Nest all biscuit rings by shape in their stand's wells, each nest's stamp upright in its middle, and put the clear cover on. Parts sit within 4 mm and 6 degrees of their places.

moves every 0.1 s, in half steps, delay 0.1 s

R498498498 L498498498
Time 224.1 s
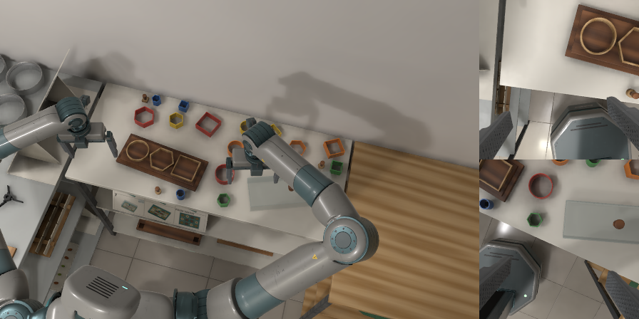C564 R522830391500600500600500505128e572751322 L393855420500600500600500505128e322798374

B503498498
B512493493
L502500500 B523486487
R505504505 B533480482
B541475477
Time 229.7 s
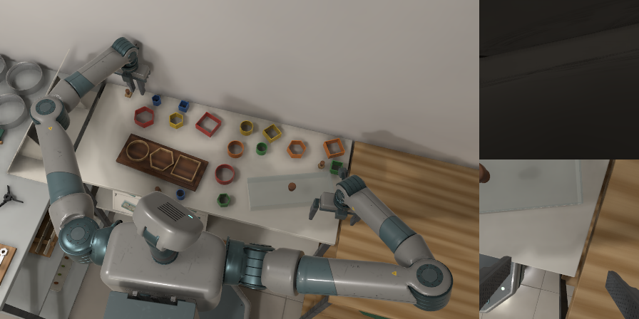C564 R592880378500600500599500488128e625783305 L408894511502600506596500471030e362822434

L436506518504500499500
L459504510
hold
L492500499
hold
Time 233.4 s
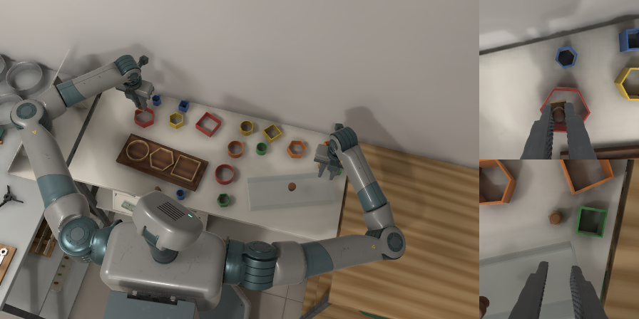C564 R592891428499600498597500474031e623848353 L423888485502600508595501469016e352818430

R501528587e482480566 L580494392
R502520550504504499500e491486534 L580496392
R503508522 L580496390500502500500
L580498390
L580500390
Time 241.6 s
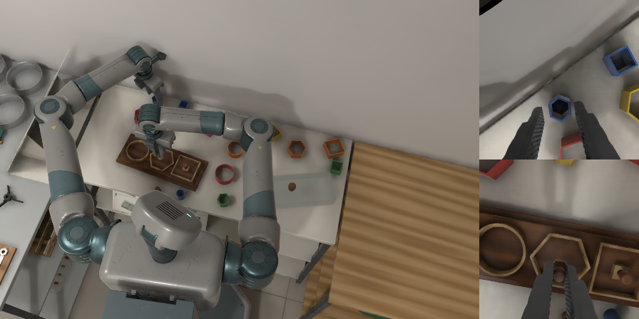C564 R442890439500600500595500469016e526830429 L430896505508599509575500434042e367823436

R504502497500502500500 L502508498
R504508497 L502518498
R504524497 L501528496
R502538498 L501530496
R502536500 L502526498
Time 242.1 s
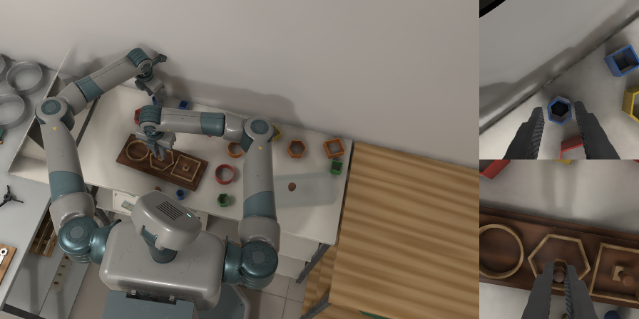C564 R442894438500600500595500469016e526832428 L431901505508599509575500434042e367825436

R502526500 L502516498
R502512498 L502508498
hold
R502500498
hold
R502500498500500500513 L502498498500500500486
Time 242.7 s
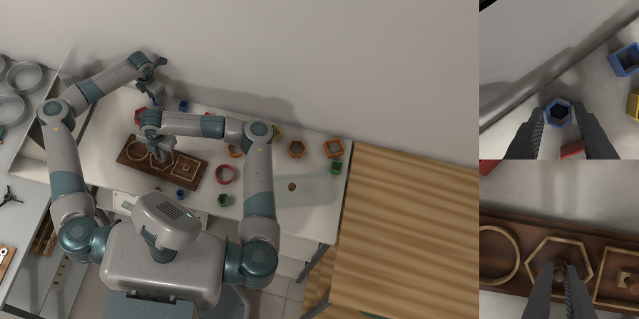C564 R442897439500600500595500469016e526834428 L431903505508599509575500434042e368826436

hold
hold
hold
hold
L502498498500500500496
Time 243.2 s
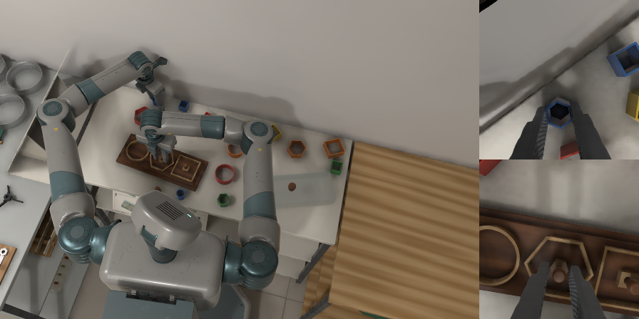C564 R442897439500600500595500469029e526835428 L431903505508599509575500434032e368827436

R502484498 L502482498
R502460498 L502454498
R513448490 L502436486e491466497
R535456476500502500500e531486501 L506440463500502500500e485466494
R563472460 L512450433500504500500
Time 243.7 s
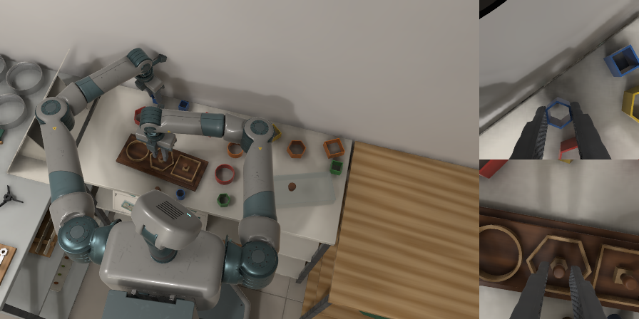C564 R443891438500600500595500469029e528831429 L431896504509599509575500434032e366822436

R588484444500504500500 L518462406500506500500
R603486433500504500523 L521464389500508500500
R610488428500506500500 L521468377498508500500
R612494426498506498500 L522474371498508500500e463486482
R614500426498506498500 L522478371498508500500e469488485
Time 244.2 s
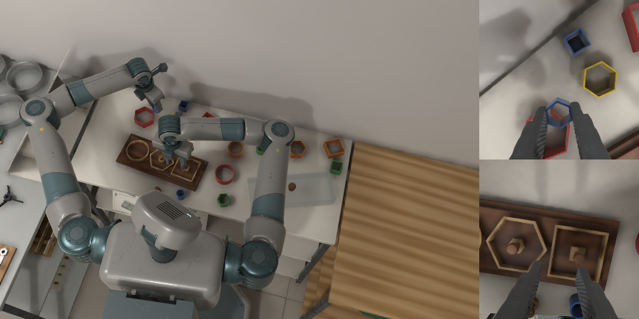C564 R462888426499600501594501466052e549832426 L434888484509599510572501430032e355818431

R612508426 L522484371498508500500e478490487
R612518426498504498500 L524488369498510500500e480494489
R612524426498506498500 L522492369498510500500e487494492
R612530426 L522496369498510500500
R603530431498506500500 L522500379
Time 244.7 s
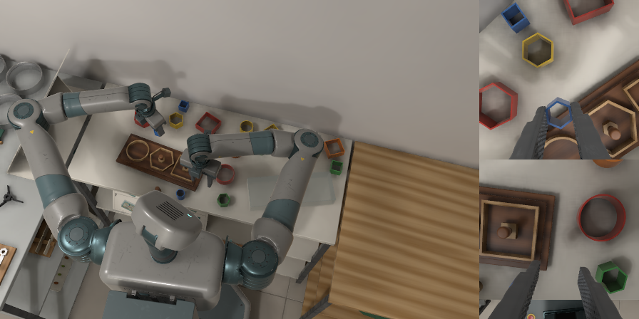C564 R486891411500600500592501462052e572835417 L439885456509599510567501426032e351816429

R588526442 L518504396496506501500
R562518458 L514504423
R535510476500502498500 L507504456498504500500
R513504490
hold
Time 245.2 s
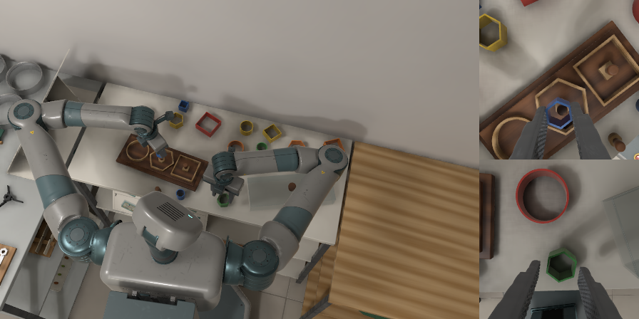C564 R501896401499600500592501460052e584839409 L442886439509599508564500423032e351817429

hold
hold
R500510498 L501508496
R500522500 L499522496
R500532500 L499544496
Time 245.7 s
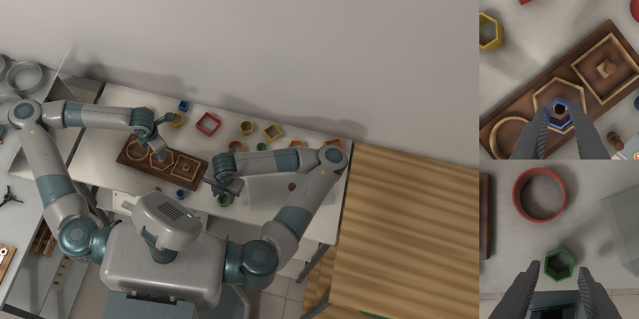C564 R501897401500600500591500460052e584840409 L442887439509599508564500423032e351818429

R502534498 L500560498
R502528498 L500554498
R500518498 L500536498
R500508498
hold
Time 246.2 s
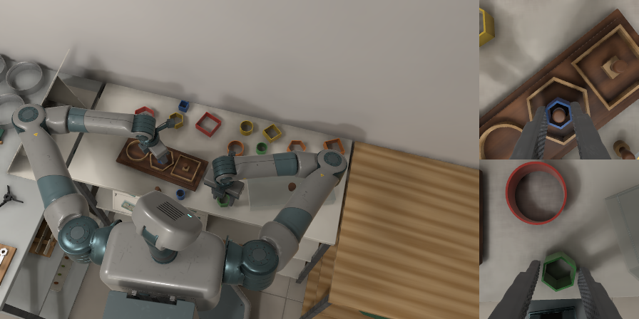C564 R501903401500600500591500460052e584844407 L442897439509599508564500423032e351824429

L500500498500498500505
R500498498500500500486 L500502498500498500510
L500500498500500500507
L502500498
hold
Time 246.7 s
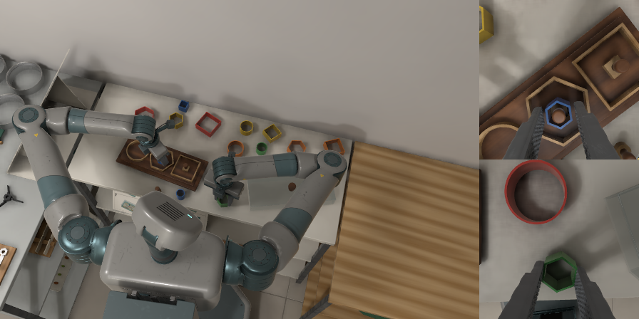C564 R501903401500600500591500460042e584844407 L442898439509599508564500423039e351824429

R502494498500500500496 L502492498
R502470498 L500468498
R498446500500498500500 L500446502
R479438511500494500500 L506446523498502500500e509462507
R457446525500488500500 L512464549496504503500
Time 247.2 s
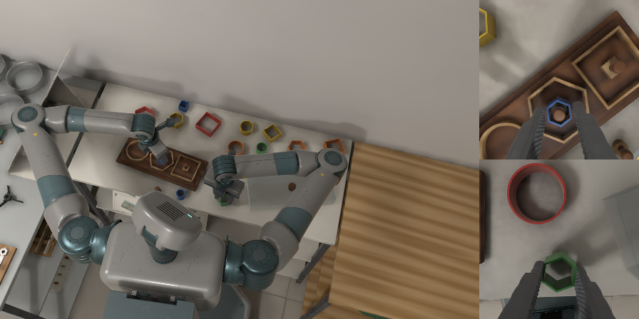C564 R500897401500600500592500460042e583839409 L442892439509599508564500423039e351820429

R430454543500480500500 L519484582497506505500
R410456557500474500500 L524496604495506507523
R397458565500470500500 L526506615495508509500
R391462566502470500500 L527512619495508509500
R391468566502470502500 L527520619495510509500
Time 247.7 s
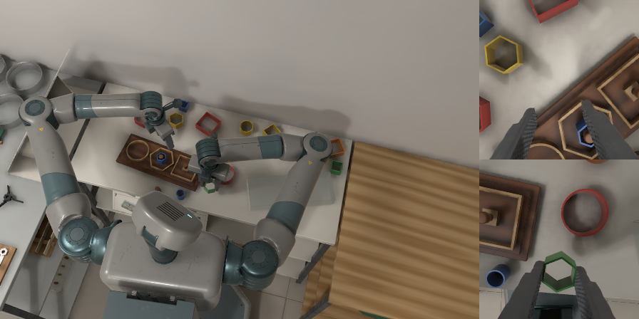C564 R484888412501600499597499476042e564832421 L447890459505600504560500420062e363819435

R389474568502468502500 L528524615497508509500e588510533
R389486570502468502500 L524526602497508507500e579508526
R387496570502468502500 L519522582499506506500
R387506570502468502500 L510514551
R389510568502468502500 L506508523
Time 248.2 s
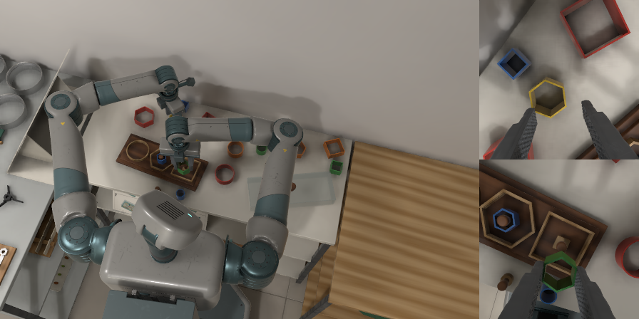C564 R460884427501600499600499499042e540828428 L452895481500600499556499417062e378820440

R402510560502472502500
R421508549502478502500
R452506532502486502500
hold
hold
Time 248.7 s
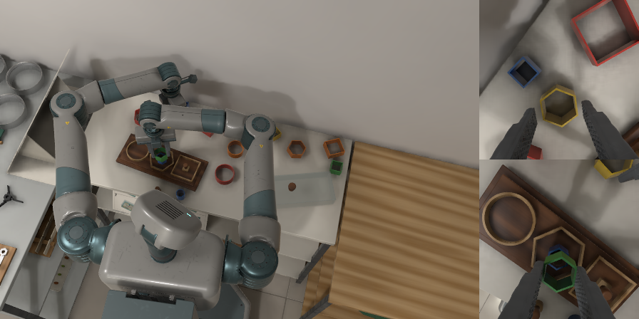C564 R442886438501600499599500516042e525827429 L452896483500600500555500417062e379820440

hold
R502498498
hold
R502504498 L500504498
R504514497 L500514498
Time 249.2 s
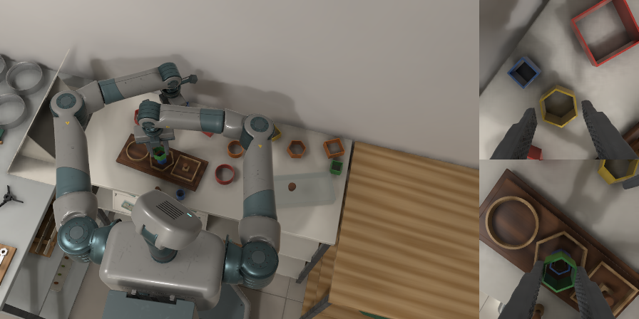C564 R442886439500600500599500517042e525827429 L452896483500600500555500417062e379820440

R504534499 L502524498
R504556499 L502530498
R502560498 L502530498
R502546498 L502522498
R502524498 L502512498
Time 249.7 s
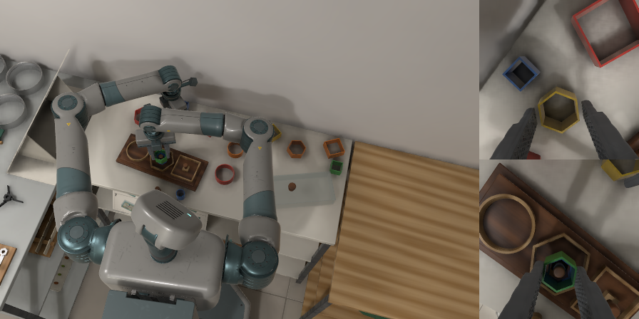C564 R442896439500600500599500517042e526833428 L452902483500600500555500417062e379824440

L502504498
hold
hold
R502500498500500500510 L502498498500500500486
R502500498500500500508
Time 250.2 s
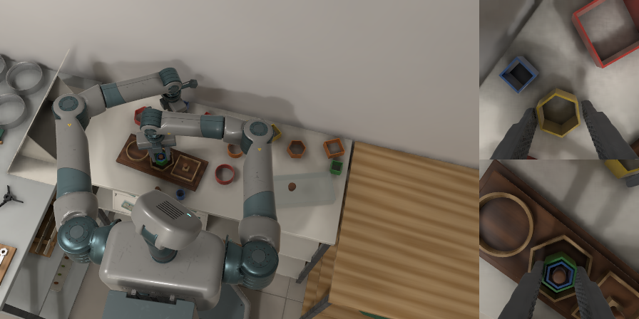C564 R442897439500600500599500517042e526834428 L452903483500600500555500417061e379825440

hold
hold
R500482498 L502492498500500500496
R500454498 L500482498
R514444500500502500500 L500474498
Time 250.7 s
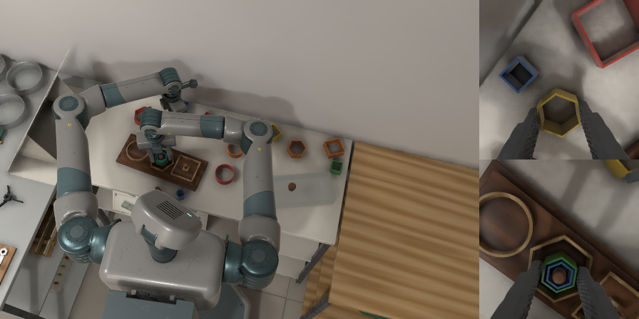C564 R442896439500600500599500517050e526832428 L452903483500600500555500417051e379824440

R541456502500506500500 L500470498
R576476506500512500500 L502470498
R605488512500516500500 L504470497
R623494513500518500522 L500468486
R630496514500520500500 L494466464500498500500
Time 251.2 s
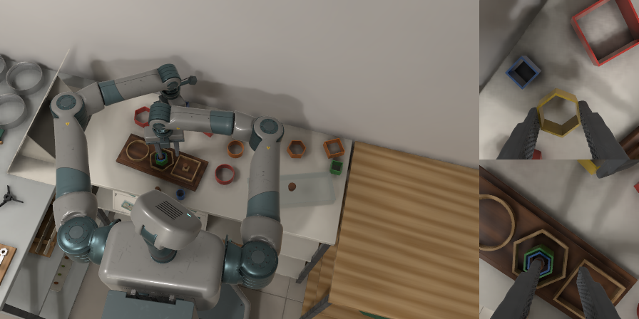C564 R458889441500600500600500509058e541829427 L452896482500600500555500417051e378821440

R632496514500520500500 L486462435500496500500e464476491
R632498514500520500500 L480458408500494500500
R632498514500520500500 L477458388498492500500
R632500514500522500500 L473460379498492500500
R632502514500522498500 L472470375498490500500
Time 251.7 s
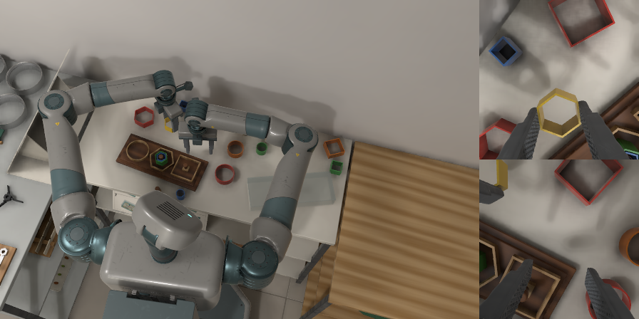C564 R483889444499600500600501495072e567830420 L448889467500600501558501419051e367816437

R632504516500522498500 L472480373498490500500e452486479
R632504516500520498500 L473490381498492500500e461490482
R632506516500520500500 L478498396496494501500e472496486
R632506516500520500500 L484502424496496501500e480502491
R632508514500520500500 L491504455e489506496
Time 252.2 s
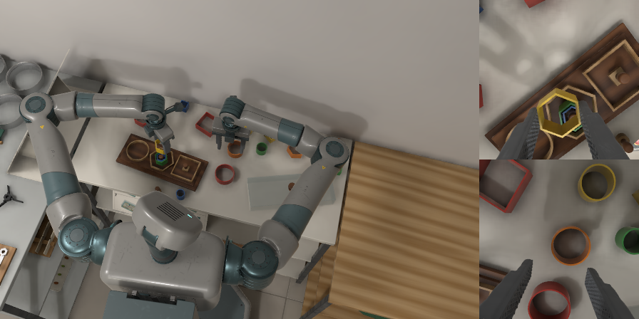C564 R511890448499600500598501479072e589830407 L443886442500600501563501422051e358814433

R632508516500520498500 L497502480498498500500e500506500
R632508514500520498500 Le504504501
R630510514500520498500
R630512514500522500500
R630510516500522500500
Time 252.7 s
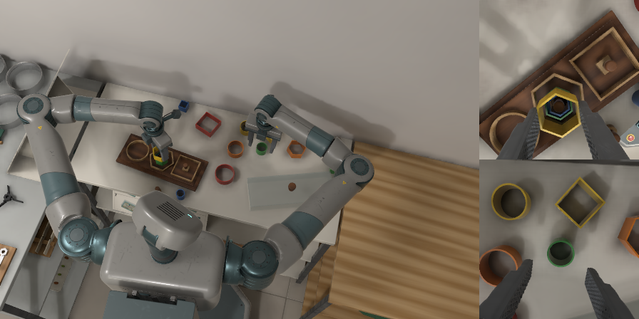C564 R540893451500600500594500465072e604830393 L442886439500600500564500423051e358814432

R630512516500522498500
R622510513502518498500
R603508512502516498500
R574506507502512500500
R541502504 L498498498
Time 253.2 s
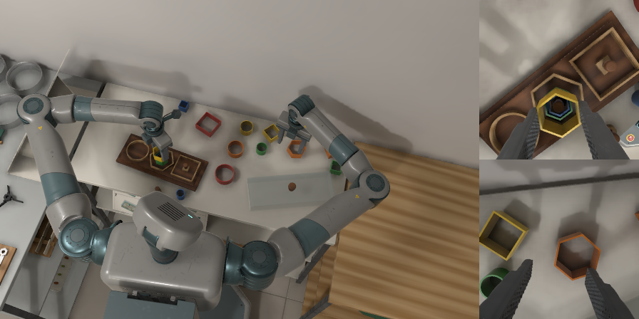C564 R565895455499600500588500452072e612830383 L442886439500600500564500423051e358814432

hold
R502498500500500498500
hold
hold
hold
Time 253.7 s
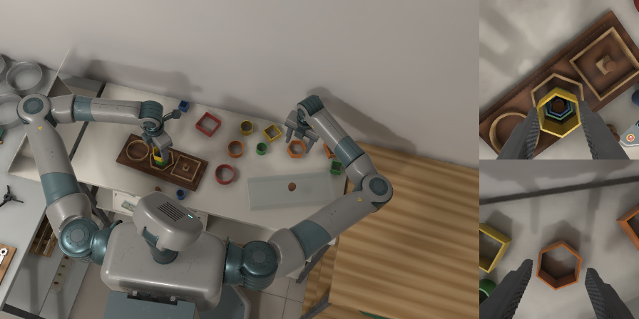C564 R569896455500600500587500450072e613830382 L442886439500600500564500423051e358814432

hold
hold
R496498499 L498500498
hold
hold
L498498498
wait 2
R498508498 L498510498
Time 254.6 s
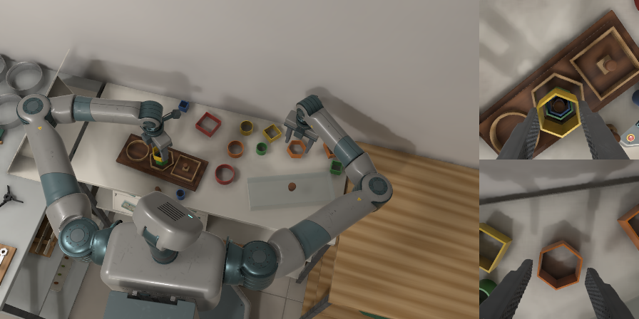C564 R569896455500600500587500450072e613830382 L442886439500600500564500423051e358814432

R500520498 L495524497
R500530498 L495548497
R500532498 L497562496
R498526498 L498554498
R498516498 L500536498
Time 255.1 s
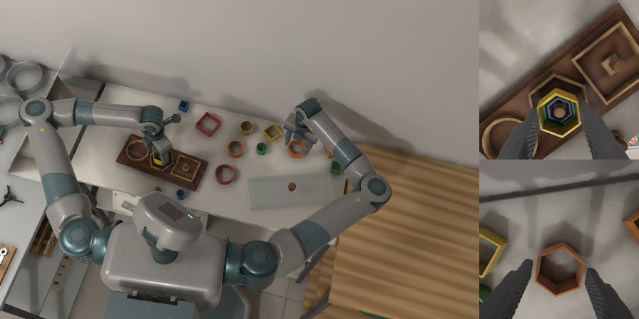C564 R569902455500600500587500450072e612833382 L442896439500600499564500423051e357820432

R500508498
hold
hold
hold
R498498498500500500486 L498502498500500500510
L498502498500500500508
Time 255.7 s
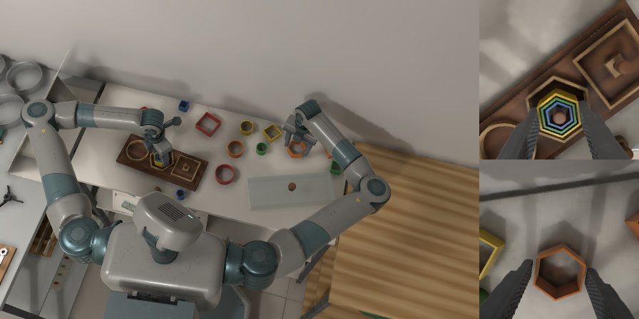C564 R569903455500600500587500450072e612833382 L442897439500600500564500423051e357822432

hold
hold
R500492498 L500492498
R500468498 L500468498
R496442499e499470506 L500444502502498500500
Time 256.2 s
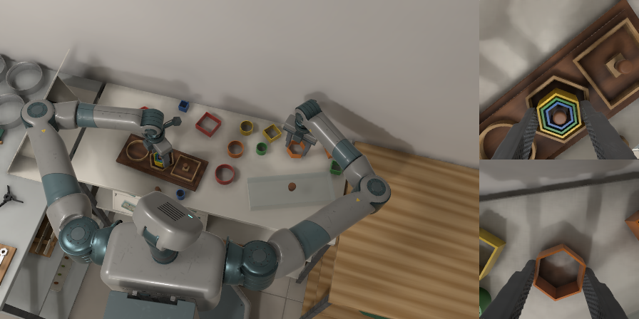C564 R569902455500600500587500450062e612833382 L442897439500600500564500423059e357821432

R475436496500496500500 L506444525502494500500
R448446490500492500500 L515462554502486500500
R413462487500486500500 L524484589504478497500
R389470487500484500500 L530494615506472497483
R374474483500480500500 L532500631506468497500
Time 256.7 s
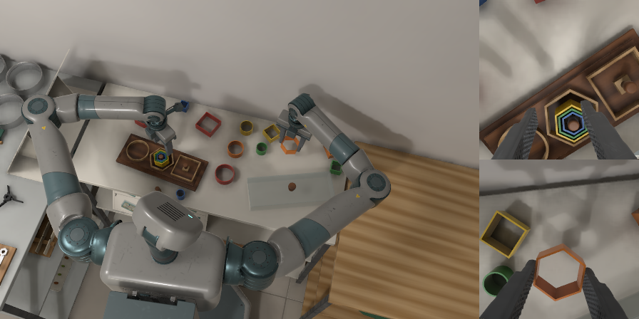C564 R557891454500600500590500456062e609828387 L445889452501600501572501431048e362817434

R369478480500480500500 L535504634506466497500e561504525
R367482478500480500500 L535510634508466497500e569508526
R367484478498480500500 L537514636510466496500e570512523
R367484480498478500500 L535520636509466495500e574518523
R366484482500478502500 L535522632507468495500e582522522
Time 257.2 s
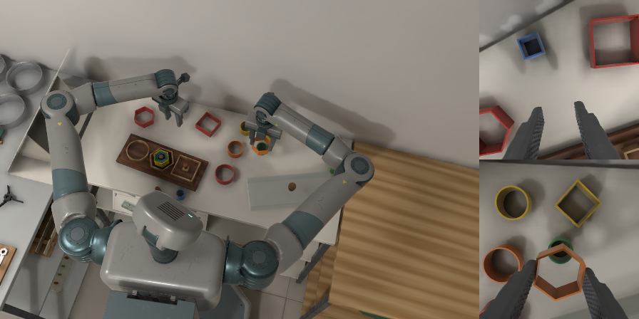C564 R528888450501600500595499470062e597828401 L453892481502600505587501451042e376819440

R365486480500480502500 L530522617507472495500e578518518
R367488480500480502500 L525518593506478497500
R367490478500480500500 L515512558506484499500
R367490480500478500500
R365490479500478500500e397494556
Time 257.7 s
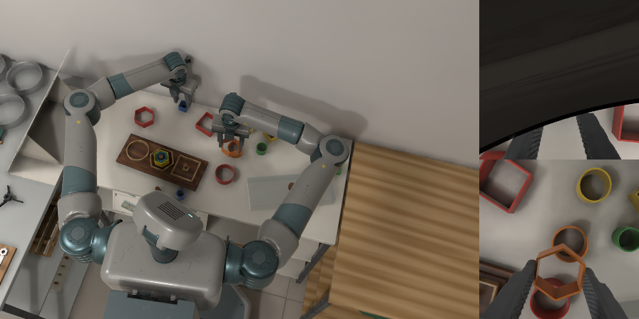C564 R500886446500600500599500485062e577828415 L458896499503600508594500465042e388821442

R365492480500480502500
R365494480500480502500
R367496480500480502500
R367498480500480500500
R367500480500478500500
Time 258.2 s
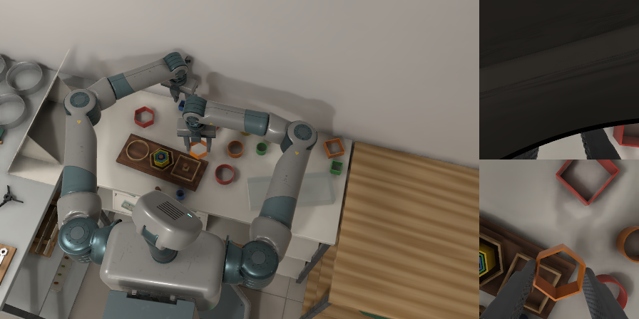C564 R468885442501600499600499502062e553827425 L458896500503600509594500465042e388821442

R367502480500478502500
R371504480502480502500
R386506481502482502500
R409504486502486502500
R444502491500490502500
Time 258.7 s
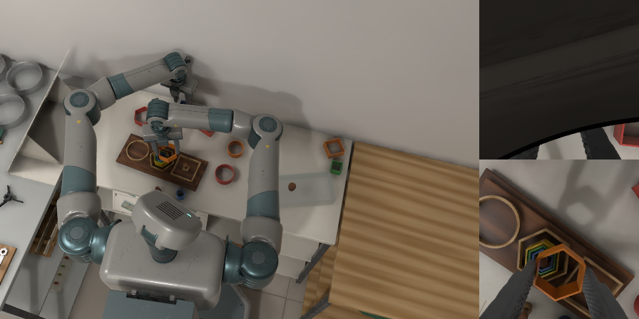C564 R443886439500600500599500516062e528827429 L458896500503600509594500465042e388821442

hold
R493498497
hold
hold
hold
hold
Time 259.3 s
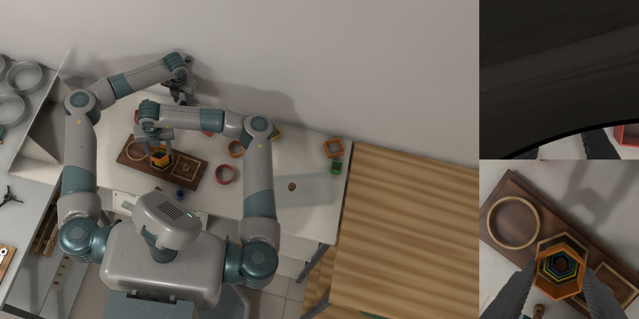C564 R441886439500600500598500517062e525827429 L458896500503600509594500465042e388821442

hold
R506498497 L504498497
hold
hold
L502496498
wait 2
R502512498 L502508498
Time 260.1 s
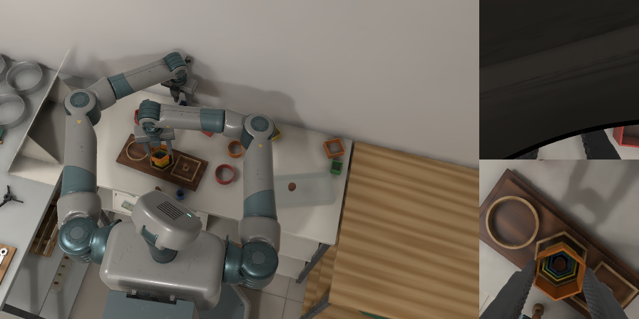C564 R442886439500600500599500517062e526827429 L458896500503600509594500465042e388821442

R504526499 L502520498
R504548499 L502532498
R504562499 L502532498
R502554498 L502526498
R502536498 L501516496
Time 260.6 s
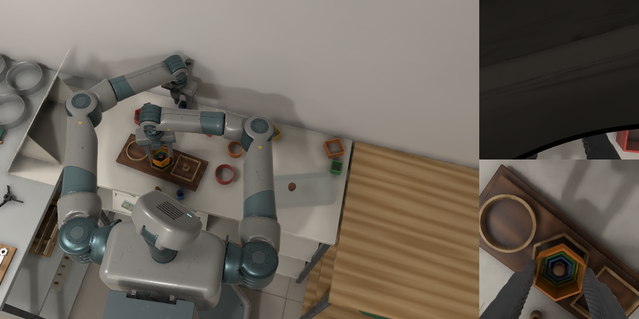C564 R442896439500600499598500517062e526832428 L458901500503600509594500465042e389824442

L501508496
hold
hold
R502502498500500500510 L500498500500500500486
R502502498500500500508
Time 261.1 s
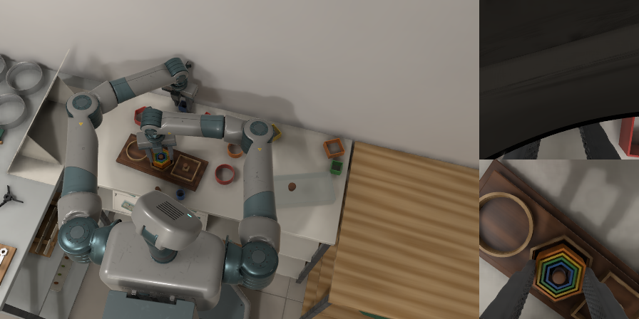C564 R442898439500600500598500517064e526834428 L458903499503600509594500465042e389825442

hold
hold
R502492498 L502496498
R502466498 L502488498500500500496
R506442497502502500500 L502478498
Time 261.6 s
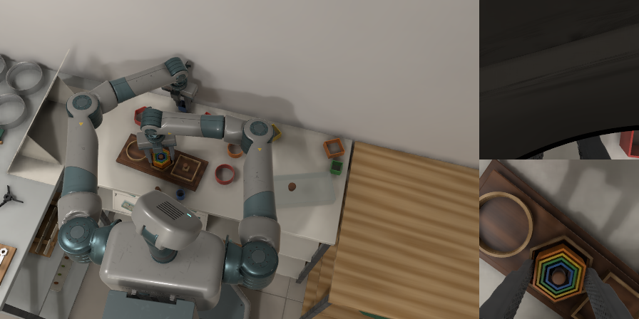C564 R442897439500600499598500517070e526833428 L458902500503600509594500465031e389825442

R528446498502510500500 L501470496
R556466495500520500500 L501468496
R592484496500532500500 L501470496
R617490498500540500483 L503470493
R631494498500544500500 L504468475
